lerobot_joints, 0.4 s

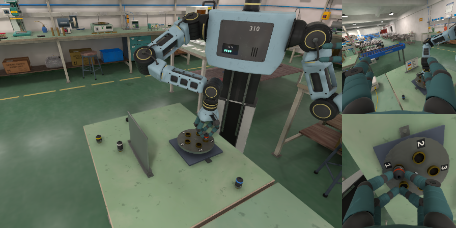R joints 63 29 -103 120 -120 84 -36, 271 -59 79, -6 -6 -100, 67 -74 0, 18, tips 19 -17 130, 19 17 130, -19 7 127, -19 -6 127. L joints -1 22 61 135 -57 99 -128, 310 291 476, 49 -87 -7, -87 -47 -16, 112, tips 19 66 131, 19 -66 131, -19 -66 131, -19 66 131. Torso joints 794. Base. Camera 975 134 596, -76 -40 -51, -47 88 2
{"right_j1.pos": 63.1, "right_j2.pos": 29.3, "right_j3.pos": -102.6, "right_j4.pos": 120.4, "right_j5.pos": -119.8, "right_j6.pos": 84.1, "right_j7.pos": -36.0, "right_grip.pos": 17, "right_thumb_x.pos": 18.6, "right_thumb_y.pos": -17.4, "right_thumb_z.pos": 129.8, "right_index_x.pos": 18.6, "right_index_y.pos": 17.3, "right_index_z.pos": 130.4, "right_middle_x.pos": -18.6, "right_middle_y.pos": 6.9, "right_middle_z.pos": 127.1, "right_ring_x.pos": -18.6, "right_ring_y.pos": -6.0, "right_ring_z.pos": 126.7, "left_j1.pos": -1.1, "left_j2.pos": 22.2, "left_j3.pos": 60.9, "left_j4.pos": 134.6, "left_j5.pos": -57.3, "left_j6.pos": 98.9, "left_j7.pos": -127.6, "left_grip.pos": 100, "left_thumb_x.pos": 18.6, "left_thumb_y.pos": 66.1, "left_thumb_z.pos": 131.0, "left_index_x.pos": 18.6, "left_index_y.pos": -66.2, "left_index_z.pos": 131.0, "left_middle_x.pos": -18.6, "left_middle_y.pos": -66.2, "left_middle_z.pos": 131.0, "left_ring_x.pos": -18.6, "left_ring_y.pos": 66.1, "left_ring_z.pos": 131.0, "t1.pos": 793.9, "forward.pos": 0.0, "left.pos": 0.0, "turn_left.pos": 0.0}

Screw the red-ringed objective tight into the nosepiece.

{"right_j1.pos": 52.8, "right_j2.pos": 30.8, "right_j3.pos": -93.5, "right_j4.pos": 120.7, "right_j5.pos": -124.6, "right_j6.pos": 86.1, "right_j7.pos": 17.3, "right_grip.pos": 3, "right_thumb_x.pos": 18.5, "right_thumb_y.pos": -8.9, "right_thumb_z.pos": 127.0, "right_index_x.pos": 18.6, "right_index_y.pos": 1.4, "right_index_z.pos": 124.3, "right_middle_x.pos": -18.6, "right_middle_y.pos": 3.5, "right_middle_z.pos": 125.0, "right_ring_x.pos": -18.6, "right_ring_y.pos": -2.4, "right_ring_z.pos": 124.4, "left_j1.pos": -1.1, "left_j2.pos": 22.1, "left_j3.pos": 61.0, "left_j4.pos": 134.7, "left_j5.pos": -57.2, "left_j6.pos": 98.9, "left_j7.pos": -127.5, "left_grip.pos": 100, "left_thumb_x.pos": 18.6, "left_thumb_y.pos": 66.1, "left_thumb_z.pos": 131.0, "left_index_x.pos": 18.6, "left_index_y.pos": -66.2, "left_index_z.pos": 131.0, "left_middle_x.pos": -18.6, "left_middle_y.pos": -66.2, "left_middle_z.pos": 131.0, "left_ring_x.pos": -18.6, "left_ring_y.pos": 66.1, "left_ring_z.pos": 131.0, "t1.pos": 794.0, "forward.pos": -0.1, "left.pos": 0.1, "turn_left.pos": 0.0}
